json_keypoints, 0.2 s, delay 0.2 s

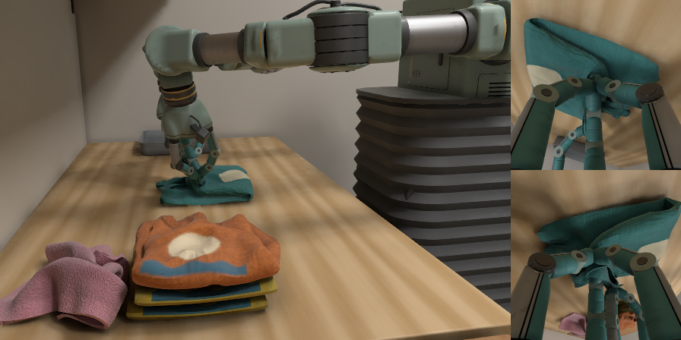R 623 -56 65, -17 28 -95, -69 65 31, 0, tips 0 -9 143, 6 0 142, -8 5 143. L 613 59 63, -17 -27 -95, 68 66 -31, 1, tips 0 9 144, 7 -6 144, -5 -6 143. Base. Camera 667 963 289, -18 -95 -24, -98 19 0
{"right": {"points": [642.8, -89.4, 178.4, 629.7, -62.7, 61.7, 615.6, -49.4, 68.1], "thumb": [0.0, -8.7, 143.2], "index": [6.3, -0.1, 141.6], "middle": [-8.2, 5.0, 142.7]}, "left": {"points": [633.4, 91.4, 176.4, 619.9, 66.1, 59.5, 605.3, 52.1, 66.1], "thumb": [0.0, 9.3, 143.6], "index": [6.9, -5.7, 143.5], "middle": [-4.7, -6.0, 143.0]}, "base": [0.0, 0.0, 0.000]}

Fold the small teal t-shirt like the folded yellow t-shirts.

{"right": {"points": [650.5, -90.2, 171.4, 648.8, -68.2, 52.2, 624.7, -45.2, 61.8], "thumb": [0.0, 9.0, 131.8], "index": [-16.6, -9.3, 124.3], "middle": [15.8, -9.0, 123.7]}, "left": {"points": [643.1, 92.7, 169.3, 641.1, 72.5, 49.6, 615.4, 47.8, 59.9], "thumb": [0.0, -9.8, 132.0], "index": [-16.2, 9.4, 123.9], "middle": [17.5, 10.4, 123.2]}, "base": [0.0, -0.1, 0.000]}
